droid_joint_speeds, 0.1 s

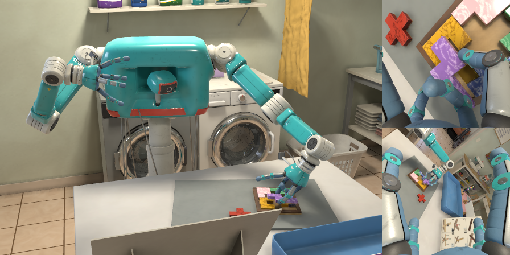R joints 45 32 -6 106 109 -77 52, 428 -92 443, -7 98 -19, 99 8 8, 126, tips 0 -73 123, 72 0 123, 0 72 123, -72 0 123. L joints 40 40 -11 42 74 -96 -17, 508 414 56, -5 -55 -83, -100 9 0, 43, tips 0 29 123, 97 0 107, 0 -27 123, 17 0 79. Torso joints 515. Camera 1769 74 765, -94 3 -34, 4 100 -1

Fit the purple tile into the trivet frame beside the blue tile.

[0.00, 0.00, 0.00, 0.00, 0.00, 0.00, 0.00, 0.00, 0.000, 0.000, 0.000, 0.000, 0.000, 0.000, 0.000, 0.000, 0.000, 0.000, 0.000, 0.000, 0.06, -0.06, -0.11, -0.07, -0.16, 0.11, 0.03, 0.77, 0.000, 0.000, 0.000, 0.000, 0.000, 0.000, 0.000, 0.000, 0.000, 0.000, 0.000, 0.000, 0.000]
